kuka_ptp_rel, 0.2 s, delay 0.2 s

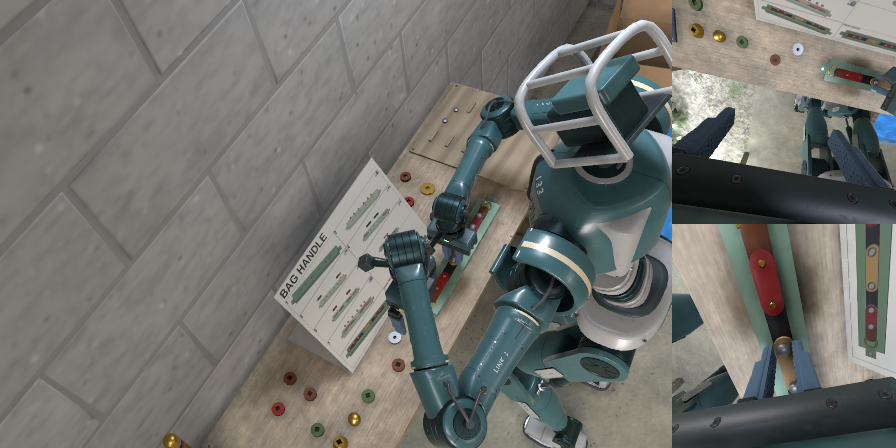R joints 64 2 -89 99 -116 93 6, 315 79 33, -1 0 -100, 100 0 -1, 20. L joints 118 91 -84 136 -65 113 -130, 250 344 293, 0 0 -100, 0 -100 0, 110. Torso joints 360. Base. Camera -143 828 1493, 44 -39 -81, -83 -53 -19

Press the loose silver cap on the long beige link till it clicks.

R: PTP_REL {A1 0.06, A2 0.01, A3 0.05, A4 0.06, A5 0.07, A6 0.06, A7 0.03}
